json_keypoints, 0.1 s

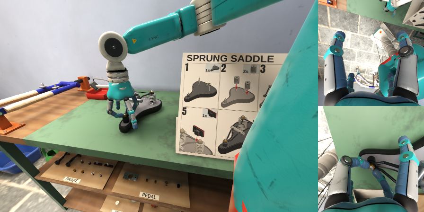R 438 -228 64, -1 1 -100, -19 -98 0, 13, tips 0 -13 112, 76 0 122, 0 13 112, -77 0 121. L 420 -9 525, 0 0 -100, 0 -100 0, 126, tips 0 73 123, 73 0 123, 0 -73 123, -73 0 123. Base. Head -49 29. Camera 136 -68 277, 58 -66 -48, -75 -66 0
{"right": {"points": [439.2, -229.2, 184.3, 441.5, -212.2, 64.4, 435.3, -244.6, 64.2], "thumb": [0.0, -13.0, 111.9], "index": [75.7, 0.0, 121.9], "middle": [0.0, 13.5, 112.1], "ring": [-77.3, 0.0, 121.0]}, "left": {"points": [419.9, -8.7, 645.0, 419.7, -81.8, 525.0, 419.7, 64.3, 525.0], "thumb": [0.0, 72.7, 123.1], "index": [72.8, 0.0, 123.1], "middle": [0.0, -72.8, 123.1], "ring": [-72.8, 0.0, 123.1]}, "base": [0.0, 0.0, 0.000], "head": [-0.850, 0.498]}

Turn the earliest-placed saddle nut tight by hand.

{"right": {"points": [439.8, -228.8, 196.7, 443.0, -207.6, 76.8, 435.3, -248.3, 76.6], "thumb": [0.0, -17.4, 111.3], "index": [84.7, 0.0, 116.9], "middle": [0.0, 17.0, 112.1], "ring": [-85.4, 0.0, 116.4]}, "left": {"points": [419.7, -8.8, 645.1, 419.6, -81.9, 525.1, 419.6, 64.2, 525.0]}, "base": [0.1, 0.0, 0.000]}
